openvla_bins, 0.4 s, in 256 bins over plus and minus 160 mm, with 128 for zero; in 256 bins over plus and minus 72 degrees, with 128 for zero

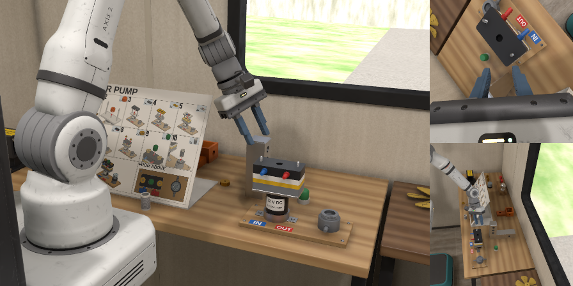R 99 -19 1154, 42 86 27, -80 50 -33, 36. Base. Camera 566, 1 -94 -33

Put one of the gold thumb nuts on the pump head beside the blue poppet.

119 123 137 153 170 148 83 128 128 128
